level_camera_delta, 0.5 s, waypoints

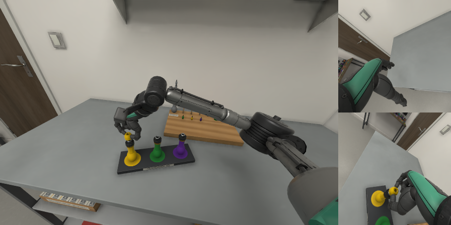R -131 294 307, -2 100 0, -89 -2 46, 12, tips 18 28 107, 17 64 108, 7 45 63, -10 42 56, -22 42 51. L -461 148 206, 0 100 0, 35 0 -94, 96, tips 15 12 123, 21 -106 124, 4 -106 125, -13 -107 122, -28 -104 102. Base. Head -20 23. Camera 435, 3 51 86, 100 -5 0

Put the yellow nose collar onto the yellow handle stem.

R501507501501500500488t500504498i501494497m500499500r500500500l500500500 L500500500 B500500500
